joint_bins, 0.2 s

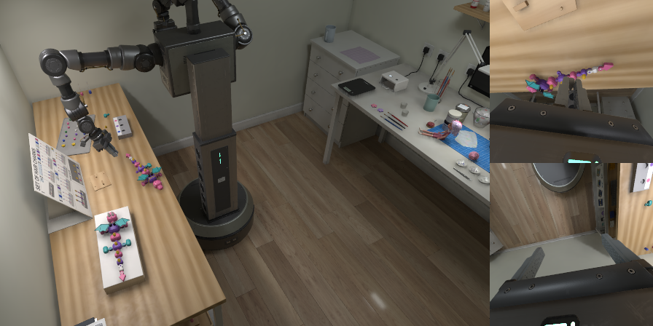R joints 141 -11 -129 98 -33 43 -156, 456 34 417, 0 0 -100, 0 100 0, 110. L joints 2 105 -101 117 -4 11 -29, -22 515 109, -18 -40 -90, 91 -42 1, 11. Torso joints 827. Base. Camera -1542 542 1299, 65 -33 -68, -46 -89 0

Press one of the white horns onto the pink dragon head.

128 128 128 128 128 128 128 255 118 119 122 148 125 84 79 0 128 128 128 128
